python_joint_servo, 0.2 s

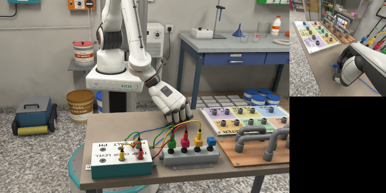R joints -28 21 127 -81 -32 93, 432 366 6, -26 23 -94, 67 74 0, 6, tips 24 47 154, 25 87 157, 9 61 105, -14 57 94, -30 55 84. Torso joints 527. Base. Camera 1348 288 547, -90 -7 -43, -9 100 3
arm.servo_j([-0.491, 0.363, 2.223, -1.420, -0.556, 1.616])
arm.gripper.move(0.006)
arm.move_thumb(0.024, 0.047, 0.154)
arm.move_index(0.025, 0.087, 0.157)
arm.move_middle(0.009, 0.061, 0.105)
arm.move_ring(-0.014, 0.057, 0.094)
arm.move_little(-0.030, 0.055, 0.084)
torso.move(0.527)
base.move(0.000, 0.000, 0.000)

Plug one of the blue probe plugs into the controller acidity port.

arm.servo_j([-0.491, 0.381, 2.225, -1.376, -0.559, 1.571])
arm.move_index(0.026, 0.087, 0.157)
